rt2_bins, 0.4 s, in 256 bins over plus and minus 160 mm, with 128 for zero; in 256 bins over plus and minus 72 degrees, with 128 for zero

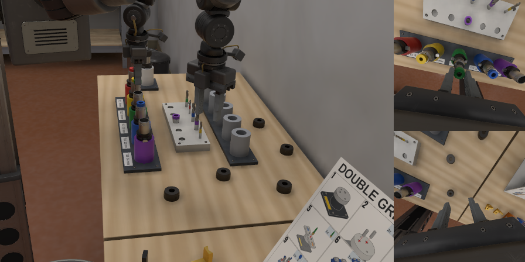R 380 -310 262, 0 0 -100, 49 -87 0, 43. L 331 115 190, 0 0 -100, -20 -98 0, 24. Base. Camera -64 -1193 738, 38 80 -47, 92 -40 6

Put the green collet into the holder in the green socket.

0 128 128 128 128 128 128 155 129 128 116 128 128 128 255 128 128 128
